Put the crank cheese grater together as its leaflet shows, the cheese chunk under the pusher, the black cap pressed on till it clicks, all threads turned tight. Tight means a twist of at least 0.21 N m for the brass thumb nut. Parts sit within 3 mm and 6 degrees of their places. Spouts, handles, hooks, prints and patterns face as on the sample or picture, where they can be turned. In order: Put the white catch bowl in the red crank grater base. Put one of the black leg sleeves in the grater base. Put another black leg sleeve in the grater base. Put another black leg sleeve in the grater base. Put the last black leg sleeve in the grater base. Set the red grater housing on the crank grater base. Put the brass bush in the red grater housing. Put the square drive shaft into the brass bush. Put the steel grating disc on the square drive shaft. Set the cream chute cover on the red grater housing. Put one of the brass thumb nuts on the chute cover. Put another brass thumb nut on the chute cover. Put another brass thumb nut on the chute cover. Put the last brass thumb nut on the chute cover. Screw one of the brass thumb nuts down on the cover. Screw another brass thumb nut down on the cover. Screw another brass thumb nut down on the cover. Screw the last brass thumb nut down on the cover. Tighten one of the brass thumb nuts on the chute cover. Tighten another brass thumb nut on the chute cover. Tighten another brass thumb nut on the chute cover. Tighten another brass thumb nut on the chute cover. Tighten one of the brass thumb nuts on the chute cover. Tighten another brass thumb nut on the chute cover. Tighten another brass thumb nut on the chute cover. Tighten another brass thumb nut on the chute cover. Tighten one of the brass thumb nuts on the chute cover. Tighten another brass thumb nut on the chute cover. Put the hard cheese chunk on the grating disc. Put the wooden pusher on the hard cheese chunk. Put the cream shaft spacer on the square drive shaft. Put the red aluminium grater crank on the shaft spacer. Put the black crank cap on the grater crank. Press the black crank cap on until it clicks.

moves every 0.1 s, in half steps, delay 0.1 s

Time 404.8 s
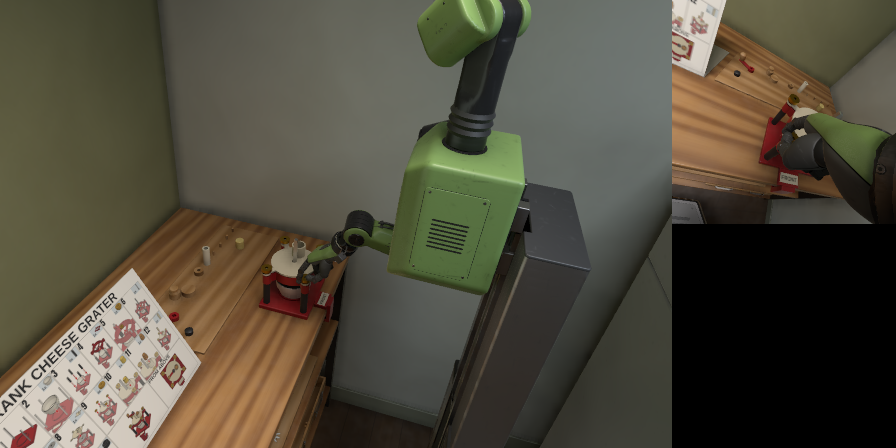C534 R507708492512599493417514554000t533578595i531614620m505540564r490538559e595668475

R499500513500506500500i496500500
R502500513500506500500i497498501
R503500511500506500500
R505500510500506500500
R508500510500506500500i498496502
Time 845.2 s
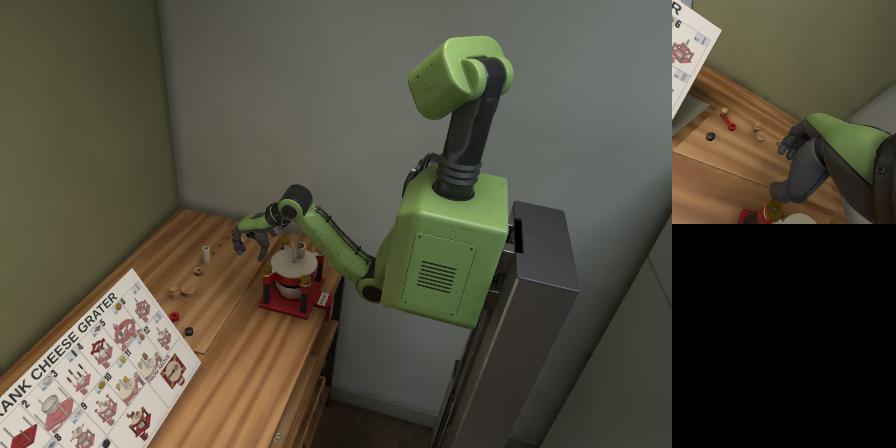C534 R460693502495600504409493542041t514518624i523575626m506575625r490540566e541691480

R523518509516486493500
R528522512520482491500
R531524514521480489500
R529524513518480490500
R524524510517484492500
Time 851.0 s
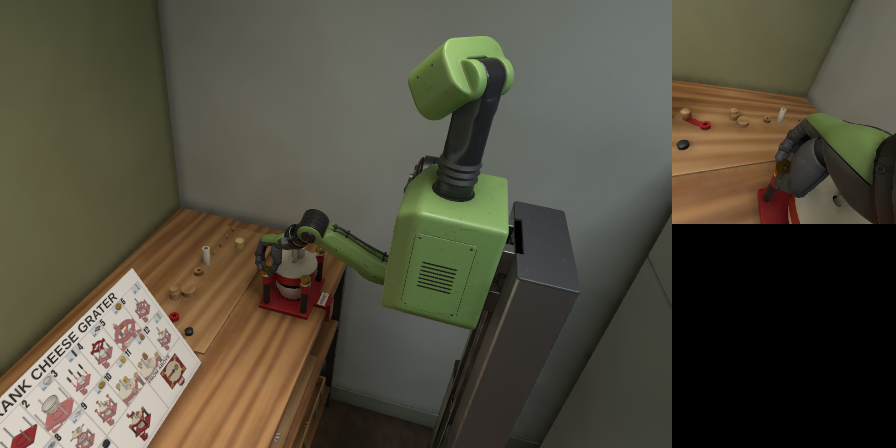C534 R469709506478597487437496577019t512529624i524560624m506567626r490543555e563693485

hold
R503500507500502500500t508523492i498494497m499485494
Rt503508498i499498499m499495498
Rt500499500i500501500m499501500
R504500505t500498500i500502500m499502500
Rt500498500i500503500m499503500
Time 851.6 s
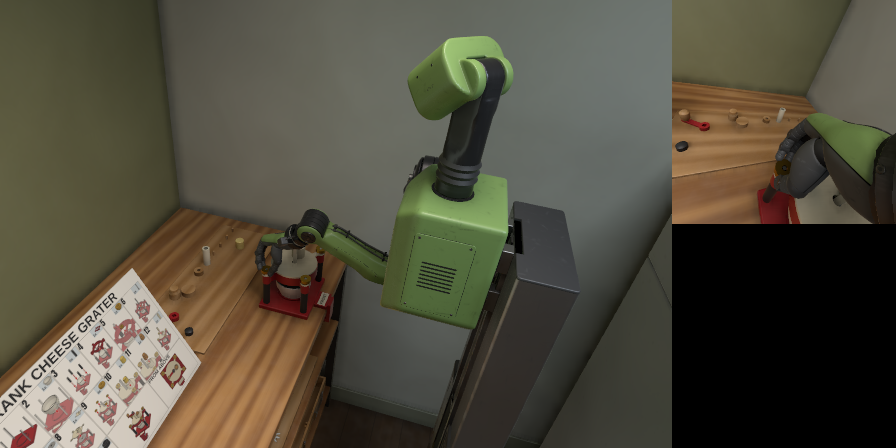C534 R469709507478597486437497578023t511527624i524562624m507568626r490543555e563693485

Rt500497500i500503500m499504500
Rt502491500i500510501m500508500r500498505
Rt503492500i499512501m500505500r500499505
Rt503496500i499508500r500500506
Rr500499506
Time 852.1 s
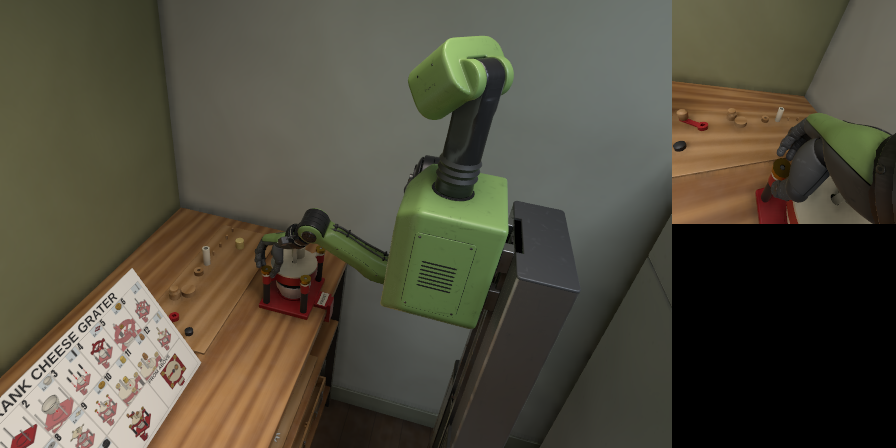C534 R469709507478597486438497578042t514518624i524574625m506575626r490542560e564693485

Ri500499500m501500500
Rr500499503
hold
Rr500500501
hold
R500500500501498498500m500499499
R498500499507490493500t501505500i500497500m500497499
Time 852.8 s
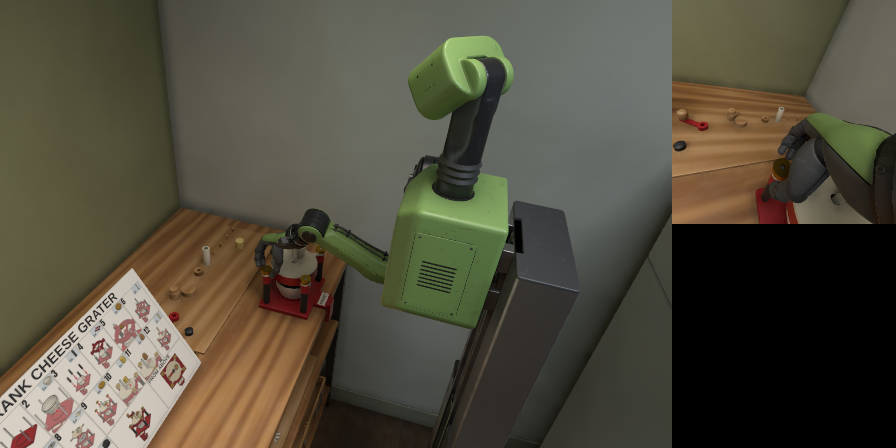C534 R469709507478597486437497578041t515519624i523574625m507575626r490540566e563693485

R497500498513480487500t500502500i500498500m500498500
R495500497514476485500t501506499i500497499m500497499r500500499
R496500495516474486500t500499500i500501500m500500501r500499500
R498500496516474486500i500501500r500500501
R499500497516474486500m500501501r500500501
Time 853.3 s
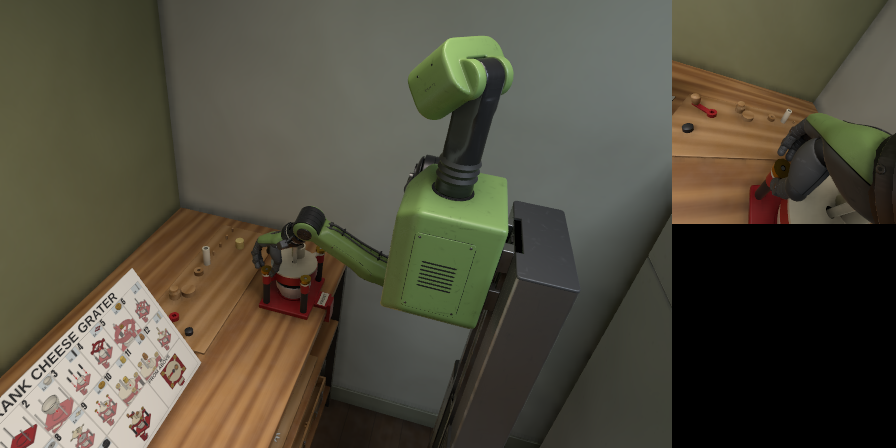C534 R469709507490599494425496566034t515523624i523572625m507572625r490540566e559693484

R499500497516472489500
R498500496516472489500
R499500494517472492500
R499500494517472492500
R500502496517472492500
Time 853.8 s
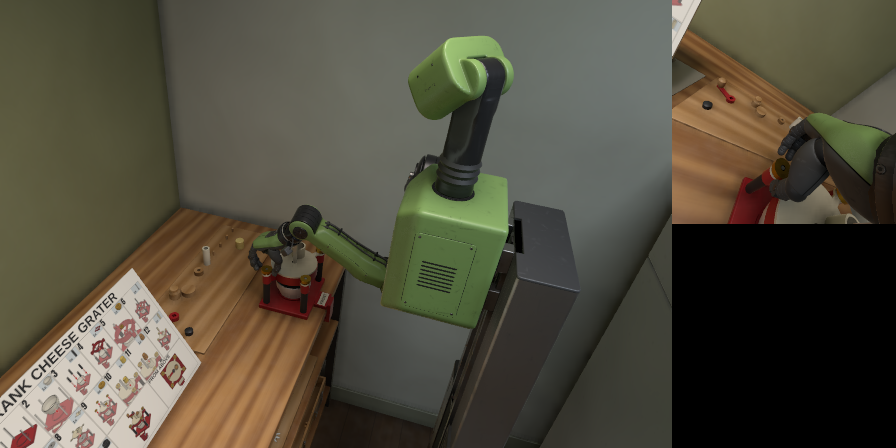C534 R469709507500600510409496542037t515521624i523573625m507573626r490540567e557693482

R499500497518472494500
R500500496518474494500
R500500496517476496500
R499502497511484497500
R501500498
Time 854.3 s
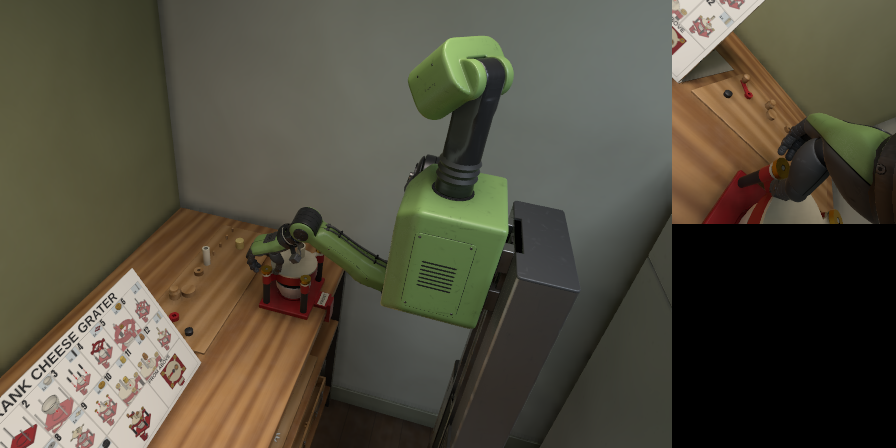C534 R469709506502597524402497520037t515521624i523573625m507573626r490540567e557694480

hold
R500500500
Rt500504500i500497500m500495499
Rt500505500i500496500m500494499
Ri500496500m500494500
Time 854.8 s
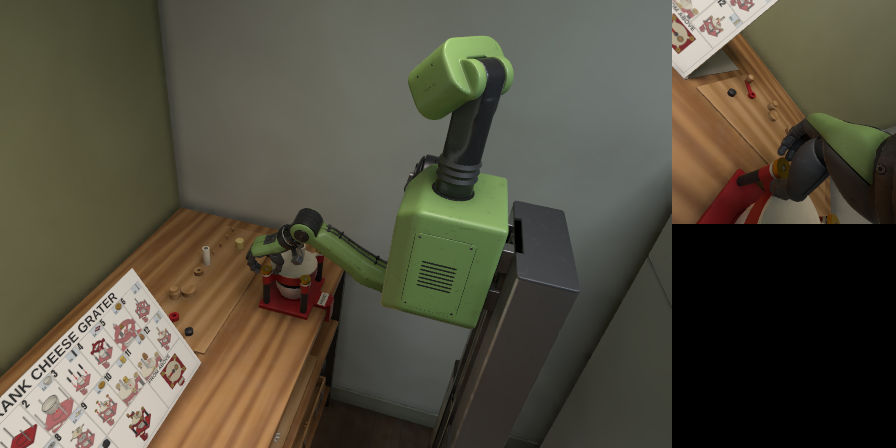C534 R469710506502597526402497517033t515522624i523571625m507570625r490540567e557694480

Rt500504500i500496500m500495500
Rt500503500i500496500m500495500
Rt500499500i500496500m499500500
R500500500499502502500i500496500
R500500500492512502500i500496500m500501499
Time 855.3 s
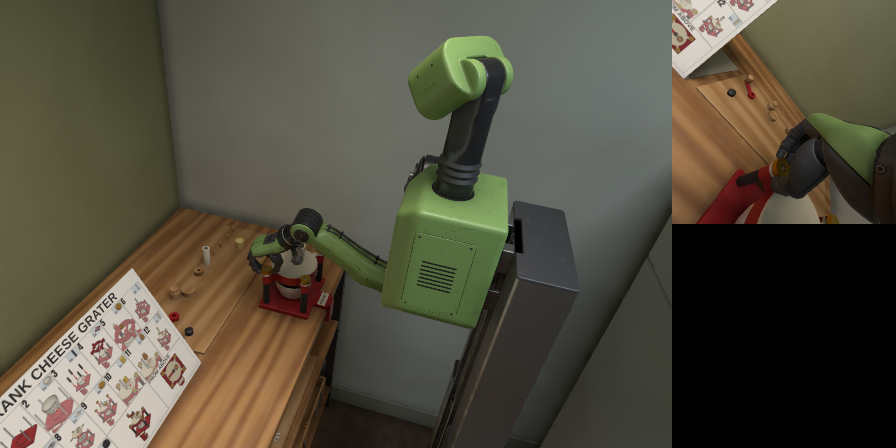C534 R469709506501597526402496518026t515525624i524565625m506567626r490540567e557694480

R501500503486522503500t501510498i500497499m500494498r500500499
R500500504482526506500t502520495i499492497m500489496r500500497
R501500503482528506500t502523493i498491496m500488496
R501498503481528507500i498491497r500500497
R500498504483528508500r500500497
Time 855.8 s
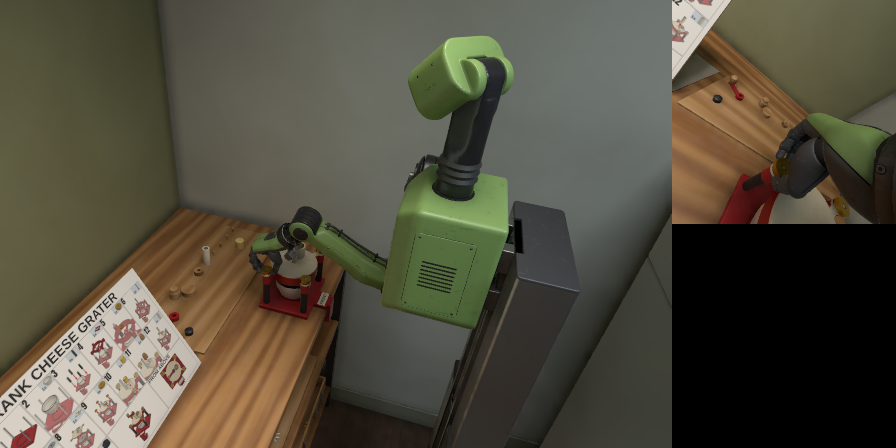C534 R469710506501599510409497541021t515528624i523563624m507565625r490540563e557693482

R501498506483528508500m499488496r500500497
R501498506483528508500t504524492i499491497m499487495r500500497
R502500504484528511500t505527490i499489496m499485494r500500497
R504500505484528514500t506529489m499484493
R504500505484528514500r500501497
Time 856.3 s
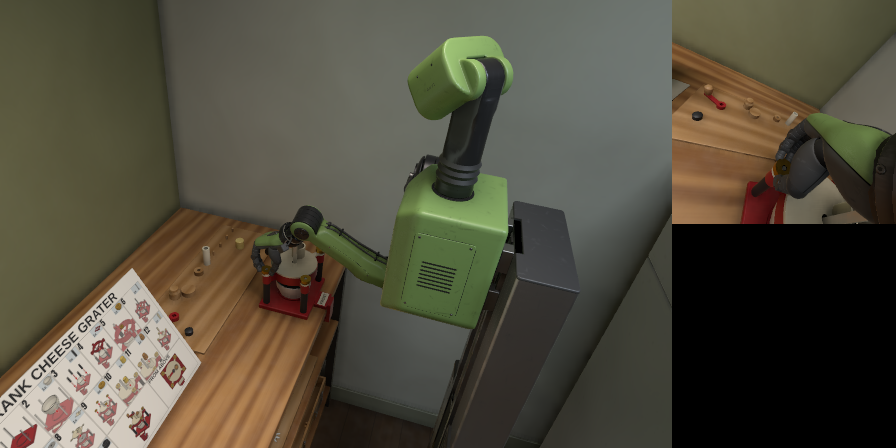C534 R469709506492600496422496563019t513529623i524561624m507565625r490540559e559693484

R504500505484526514500
R506500506484526514500t508528489m498483493
R506500506486524515500t509528489i498491497r500501499
R504500505491516511500
Rt511528489m498482492r500502499
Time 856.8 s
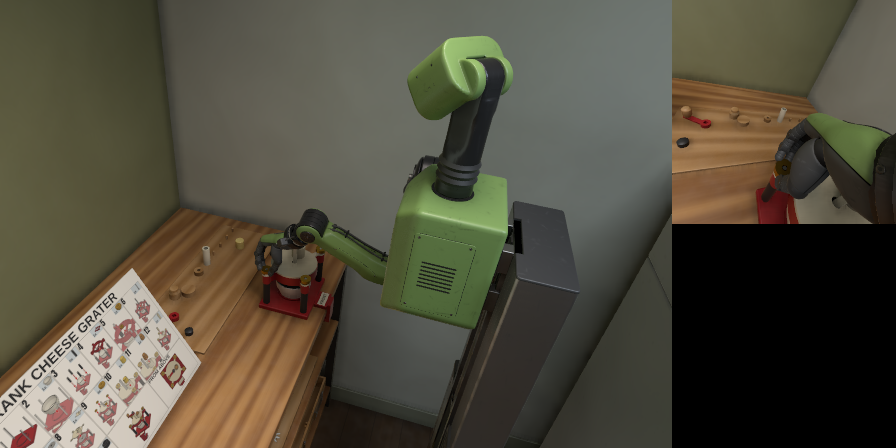C534 R469709506478597487436496577019t511529623i524560624m507566625r490542556e563693485

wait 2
Rt506515496i499496498m499490496
Rt499500500i500501500m501500500r500499500
Rt500499500i500502500m500501500
Rt500498500i500503500m500502500
Rt500497500i500503500m500503500
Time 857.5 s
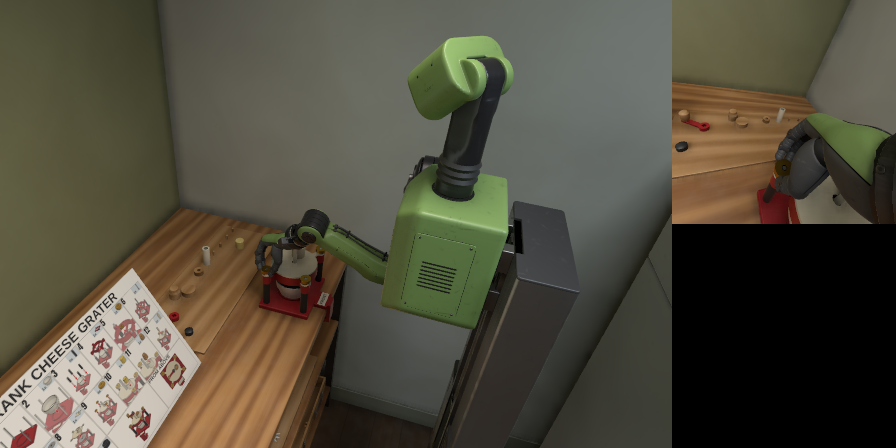C534 R469709507477596486438496578024t511527624i525563624m507568626r490543556e564693485

Rt501493500i500508501m500507500r500499503
Rt503492501i500511501r500499505
Rt503495501i499509501r500498506
Rt503498500i499504500r500499506
Rt502500500r500499505
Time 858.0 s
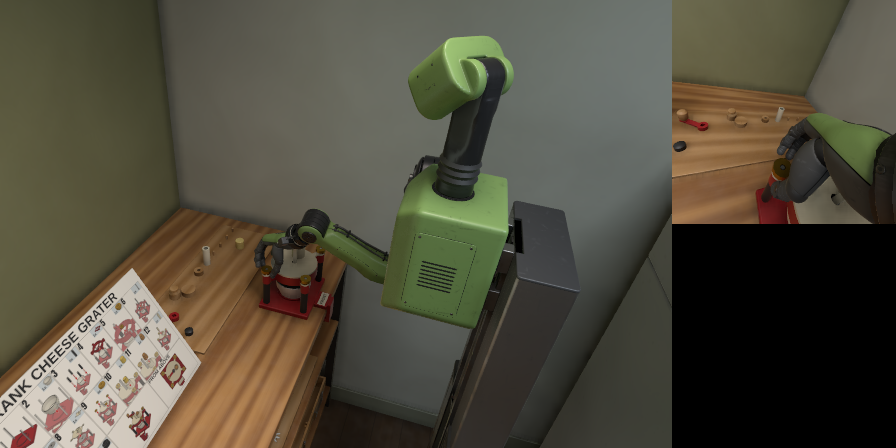C534 R469709507477596486438497578040t513519624i525574625m507575626r490541560e564693485

hold
Rr500500502
hold
hold
R498500499507490493500t500503500i500499500m500498499
R497500498513480487500t501508499i500496500m499495499r500500499
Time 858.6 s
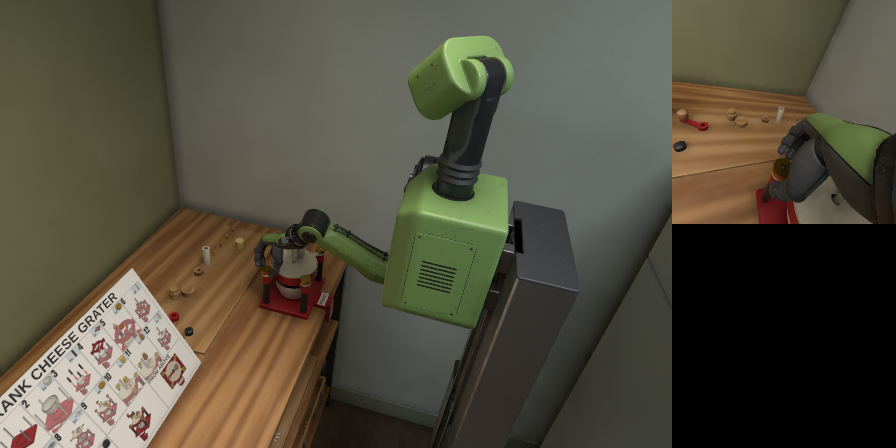C534 R469709507478597487437496578041t515519624i524574625m507575626r490540566e564693485

R497500498515476483500t500503500i500499500m500498500r500500501
R498500496515474483500t500499500
R498500496516474486500i500501500m500501500r500500501
R499500497516472489500
R499500497516472489500
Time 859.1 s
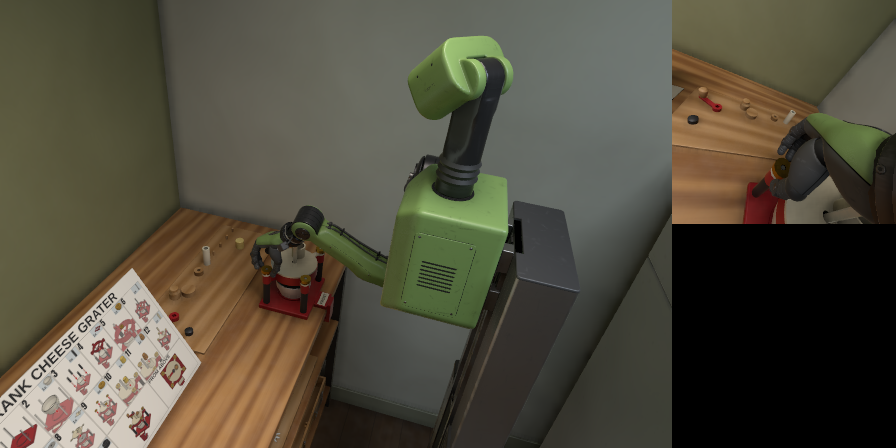C534 R469710507495600499419496558037t515521624i524573625m506573625r490540566e558693484

R498500496516472489500
R498500496515472491500
R499500494517472492500
R500500496516472493500
R500500496518472494500
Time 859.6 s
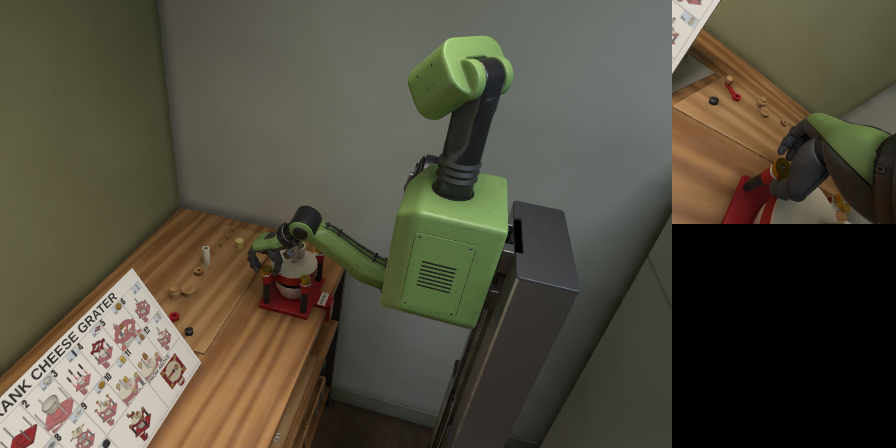C534 R469710507502599514406497535037t515521624i524573625m506573625r490540566e557694482

R500502496518472494500
R500502496517474496500
R499500497511484497500
hold
R500500500
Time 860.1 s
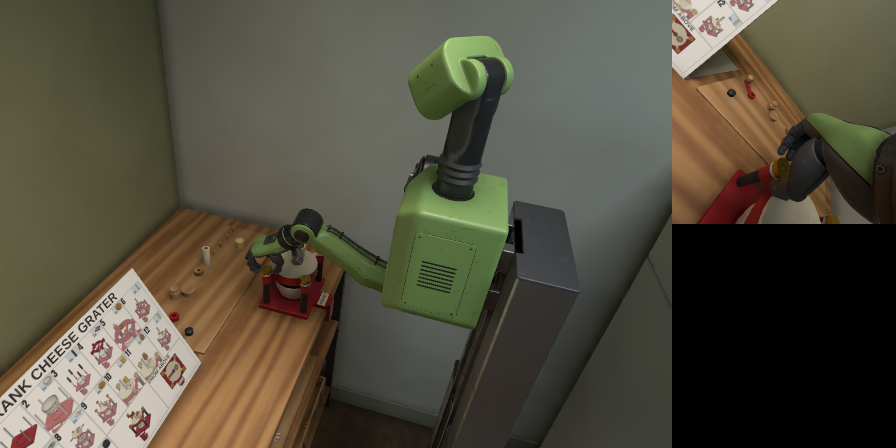C534 R469710506501597526402497517037t515521624i524573625m506573625r490540566e558694480

hold
Rt500504500i500496500m500496500
Rt500505500i500495500m500495500
Ri500495500
Rt500504500i500495500m500495500
Rt500504500i500495500m500495500
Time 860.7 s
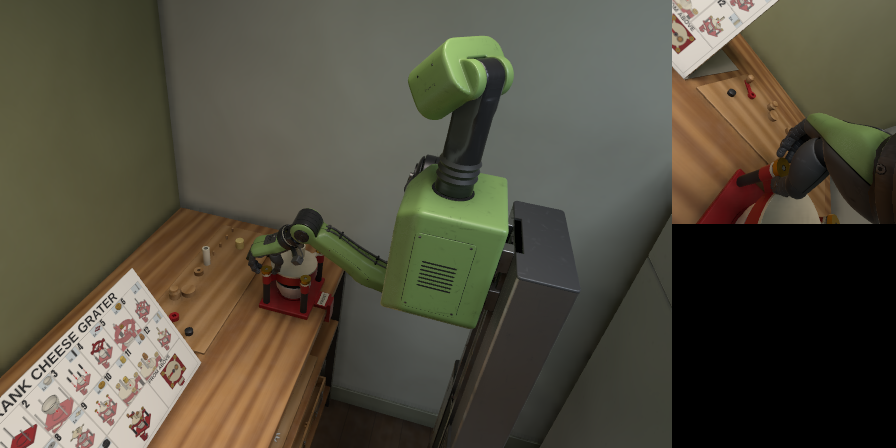C534 R469710506501597526402497517027t515525624i524567625m506567625r490540566e558694480

Rt500499500i500495500m500495500
R500500500497502501500t500501500i500499500m500499500
R500500500492512502500t501512497i499495499m500495498r500500498
R501500503486522503500t502525493i498490497m500490496r500500497
R501498503482526506500t504532488i498486495m499485493r500500497
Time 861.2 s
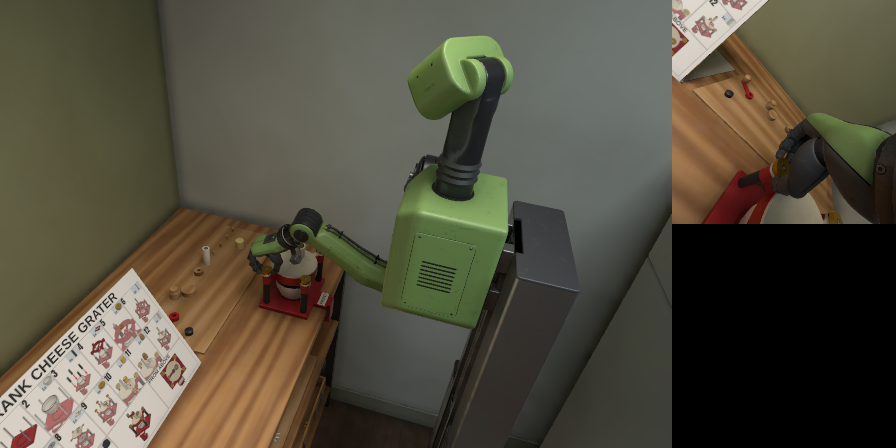C534 R469710506502598520403497526022t514527624i524564625m506565625r490540565e557694481

R500498504482528506500t504530489i498486495r500500497
R500498504481528507500t506531488i498484494m499483493r500500497
R500498504483528508500i497485495r500500497
R501498506483528508500i497486495r500500497
R501498506482528510500
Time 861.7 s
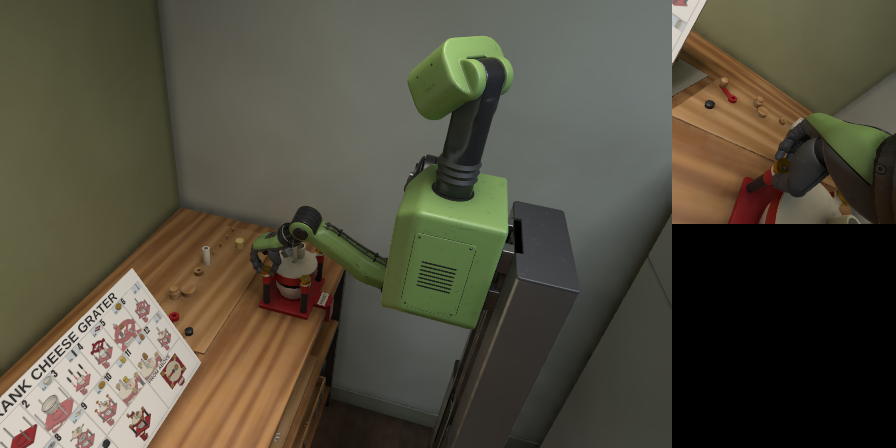C534 R469710506499600505412497548019t515529624i524561625m506565625r490540560e557693482

R503498507484528511500r500501497
R505498508485528512500
R505498508484528514500
R506498506484528514500i498489496r500501499
R506500506483526516500
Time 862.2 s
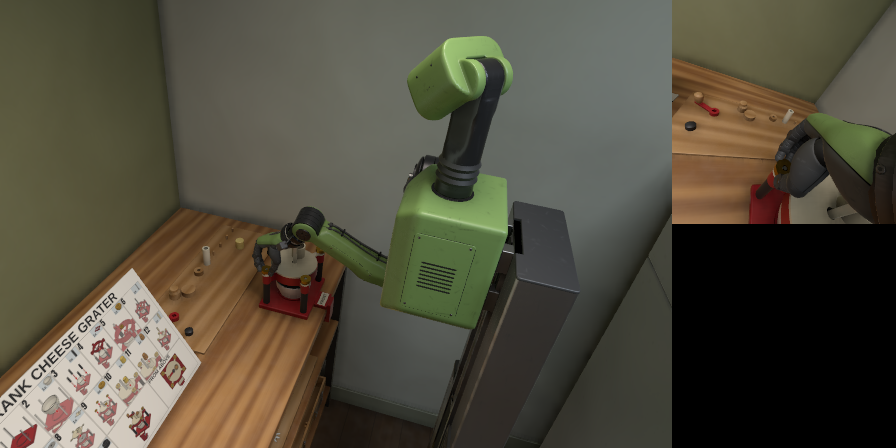C534 R469709506486599491429497570019t512529624i524560625m507566626r490541557e560693484

R506500506486524515500
R506500506491516511500t510530488i498490496m499482492r500501499
hold
Rt512530488m498481491
hold
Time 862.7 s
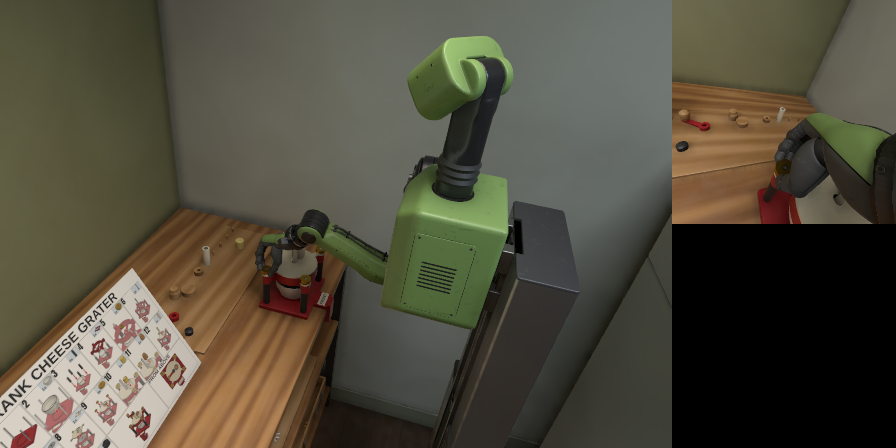C534 R469709506477596486437497578019t511529624i525560625m507566626r490543556e564693485

Rt510523492i498493497m498485494
Rt503508498i499498499m500495498
Rt499499500i500501500m501500500
Rt499498500i500502500m501502500
Rt500497500i500503500m500503500
Rt500497500i500503500m500504500
Rt502491500i500512500m499508500r500498504
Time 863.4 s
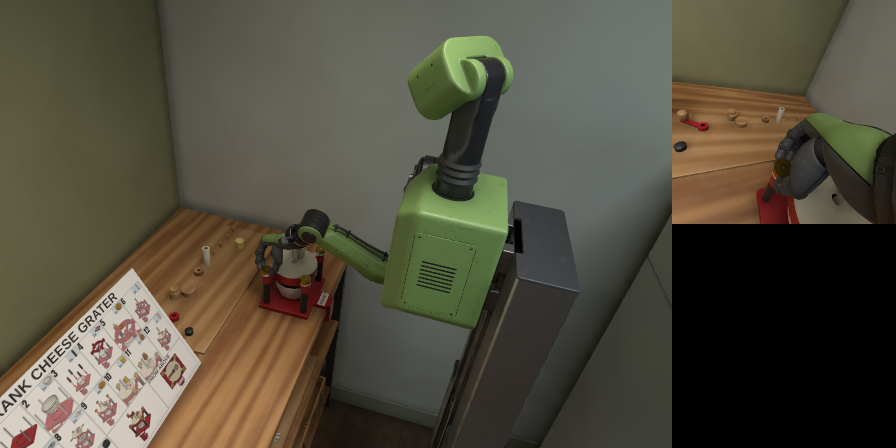C534 R469709507477596486438497578027t510525624i525564625m508570626r490543556e564693485

Rt503493500i499513500m499505500r500497506
Rt504495500i499509500r500497507
Rt503499500i499502500r500499506
Rm499500499
hold
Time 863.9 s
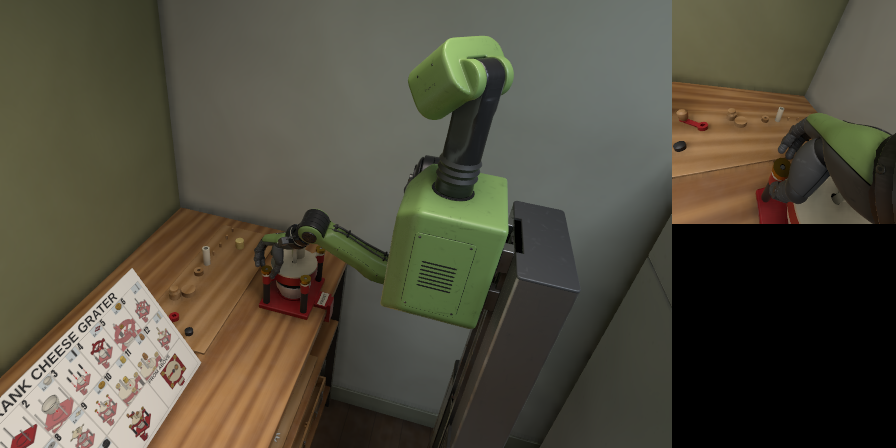C534 R469709507477596486438497578042t515518624i524576625m507575626r490540564e564693485

Rr500501501
hold
Rr500500501
R500500500501498498500t500502500i500498500m500498500
R498498499507490493500t501507500r500500499
R497498498511482486500t500502500r499500500
R497500498514476485500t500508499i499497500m500497500r500500499
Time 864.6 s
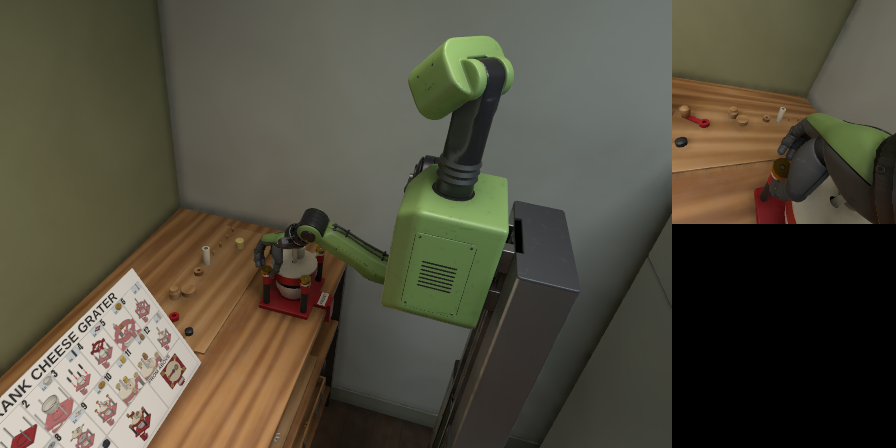C534 R469709507483598489432497574036t515523624i524573625m506573625r490540565e561693485

R498502496516474486500t500498500i500499500m500500501r500500501
R498500496516472486500
R498500496516472486500i500501500m500501500
R498500496516472489500
R498500496515472491500
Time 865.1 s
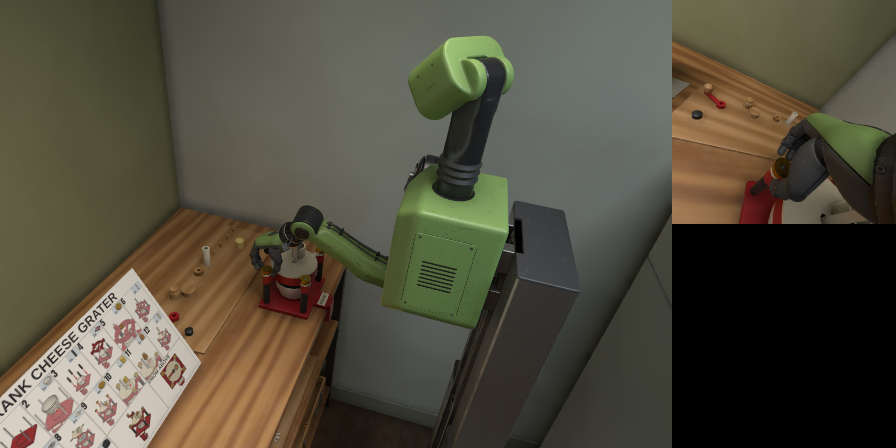C534 R469710507497600502416497554037t515521624i524572625m506573625r490540566e557693483

R499500497517472492500
R500500496517472492500
R500500496517472492500
R500500496518472494500
R500502496518472494500
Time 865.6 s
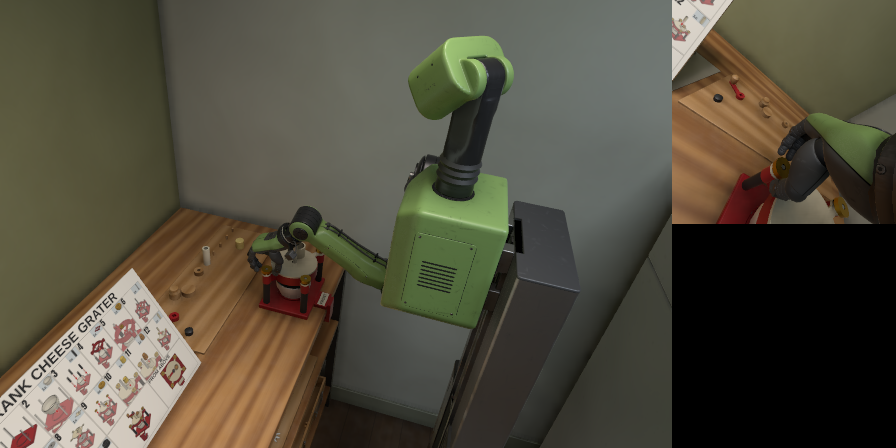C534 R469709507502598518405496530037t515521624i523573625m506573625r490540566e557694481

R500502496517476496500
R499500497511484497500
hold
hold
Rt500504500i500497500m500496500
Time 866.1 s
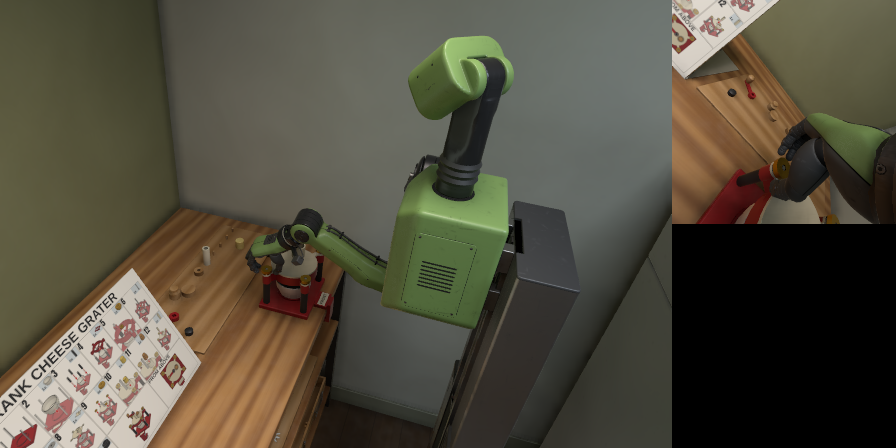C534 R469710506501597526402497517037t515521624i523573625m506573625r490540566e558694480

Ri500496500m500495500
Rt500504500
Rt500503500i500496500m500495500
Rt500503500i500496500m500495500
R500500500497502501500t500503500m500495500
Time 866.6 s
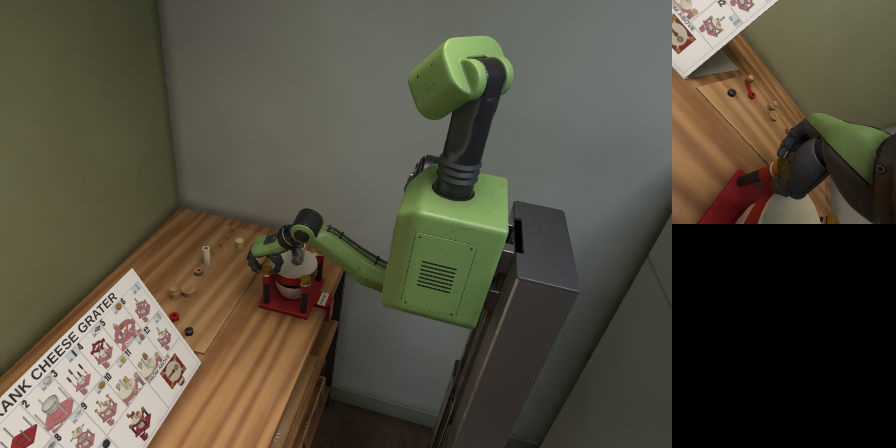C534 R469710506501597526402497517026t515526624i523567625m506567625r490540566e558694480

R500500500492512502500t500498500i500496500m500501500
R501500503486522503500i500496500
R500500504482528506500t500501500i500501500m500498499
R500498504482528506500t501512498i499496499m500492498r500500498
R501498503482528506500t502523494i499491497m499488496r500500497
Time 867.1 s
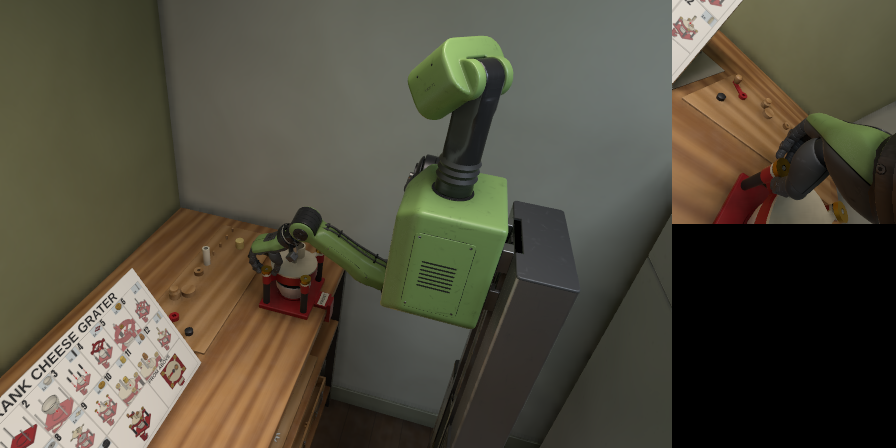C534 R469710506502599513407497536024t515526624i523565625m506565625r490540566e557694482

R501498503483528508500m499489496r500500497
R502498504485528509500i499492497m499489495r500500497
R502498504484528511500t503521493i498492497m500488495r500500497
R502498504484528511500t504524492i498491497m500486495r500500497
R502498504484528511500t505527490i498490497m500485494r500500497
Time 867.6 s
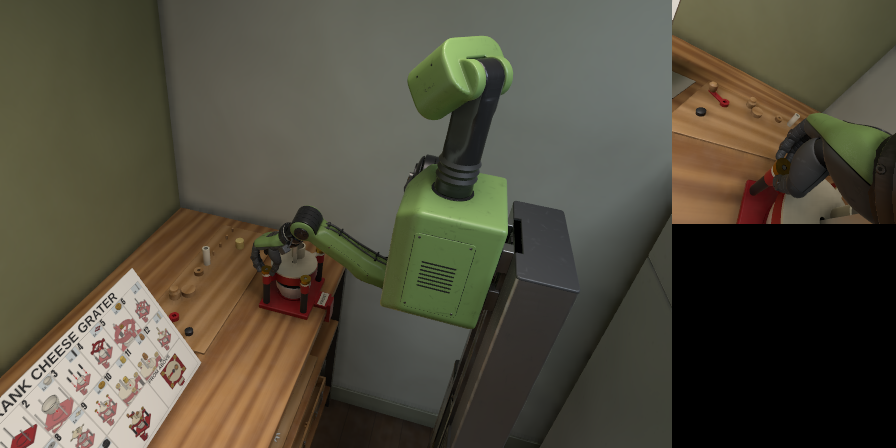C534 R469710506495600499418496557020t513528624i523562624m506565625r490540561e558693483

R504498505484528514500t506528489i498489496m499484493r500501497
R504498505484526514500t507528489r500501497
R504500505484526514500t508528489
R506500506486524515500
R506500506491516511500t510527489m499482492r500501499
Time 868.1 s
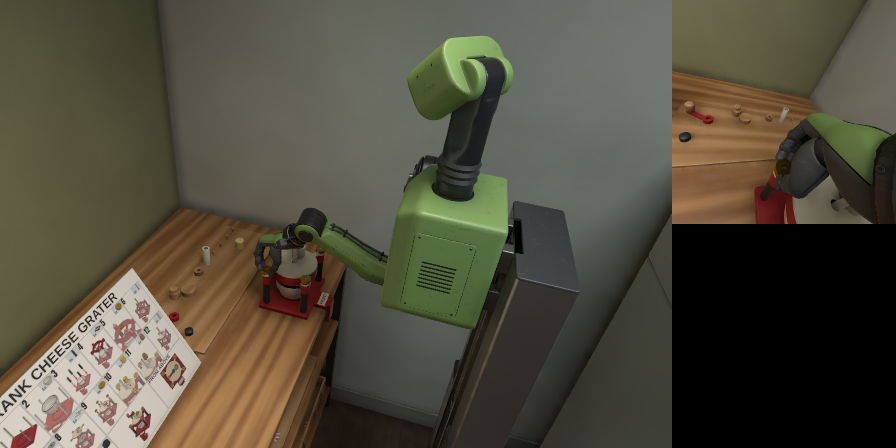C534 R469709506481597488434497575019t510529623i523561624m507566625r490541557e561693484

hold
Rt512527490m498481492r500501499
hold
Rt509521493i499493497m498486494
Rt502508498i500498499m500495498
Rt499499500i500501500m501501500
Rt499498500i499502500m501502500
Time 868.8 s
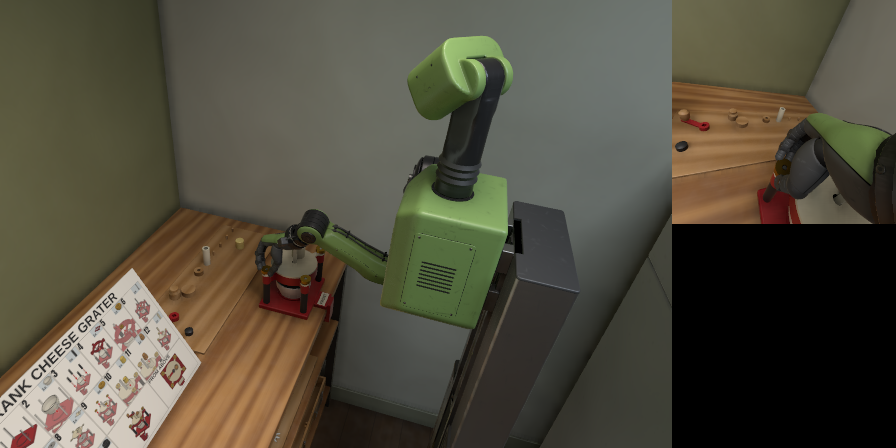C534 R469709507477596486438497578022t511528623i524562624m508567626r490543556e564693485

Rt499497500i499503500m501503500
Rt500497500i500503500m500504500
Rt502492500i500509500m499506500r500498505
Rt503493501i500511501r500497506
Rt503495501i500508501m499503500r500498506
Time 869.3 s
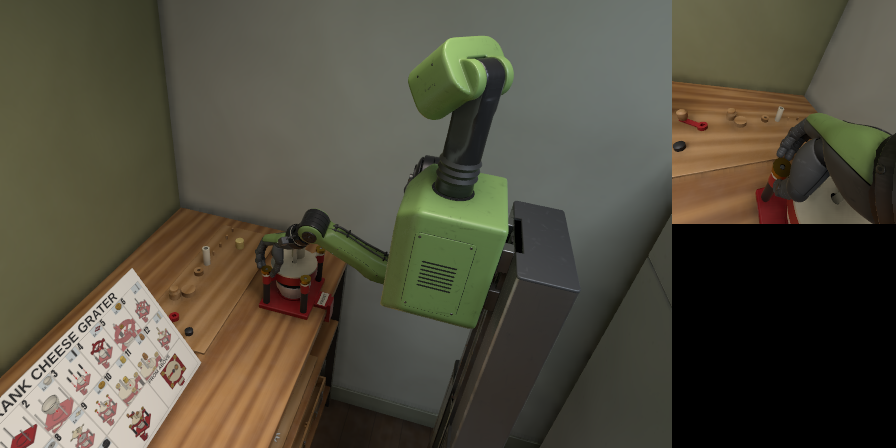C534 R469709507478596486438497578038t512520624i524573625m507574626r490540560e564693485

Ri500502501r500500505
Rt502500500i500499500m499500500r500500504
hold
hold
hold
R498500499507490493500t500503500i500498500m500498500
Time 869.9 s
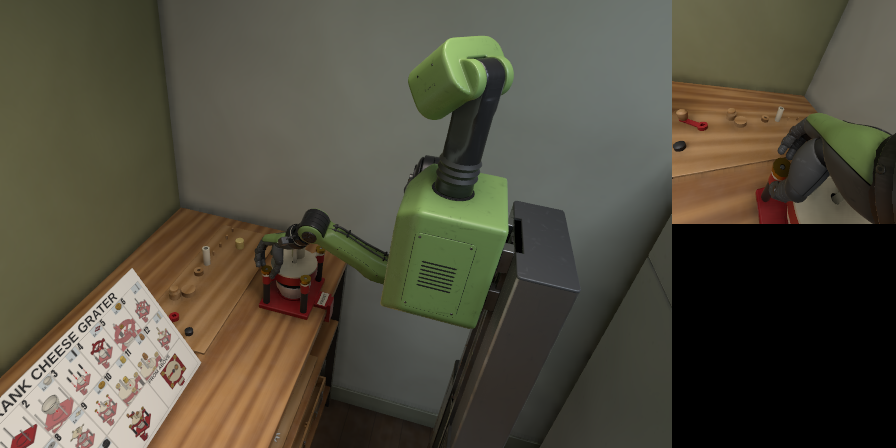C534 R469709507478596486438497578041t515519624i524574625m506575626r490540565e564693485

R497500498513480487500t501508499i500496499m500496499r500501499
R495500497515476483500t500503500i500498500m500498500r500501500
R496500495515474483500t500499500i500501500r500500501
R498498496516472486500i500501500m500501500
R499500497516472489500i500501500
